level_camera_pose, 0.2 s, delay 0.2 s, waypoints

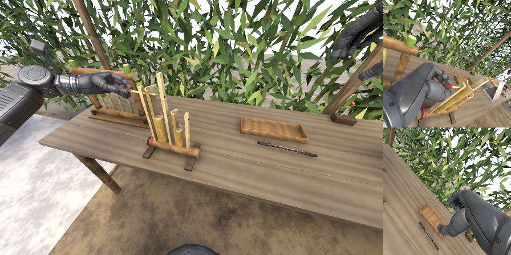R 322 79 278, -4 97 26, -11 -26 96, 58, tips 15 10 124, 21 83 125, 4 83 125, -12 83 121, -28 86 109. L -225 196 411, 91 31 -27, -28 0 -96, 7, tips 15 -36 124, 21 -58 125, 3 -59 125, -13 -53 121, -27 -55 110. Base. Camera 491, -1 68 74, 100 1 0
R581520319496597526489474596058t500500500i500500500m500500500r500500500l500500500 L444549353591531473472500404007t500500500i500500500m500500500r500500500l500500500 B500500500

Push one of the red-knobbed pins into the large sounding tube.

R581520319495597525490474596058 L446549352591531473472500404000t500491497i500504499m501504499
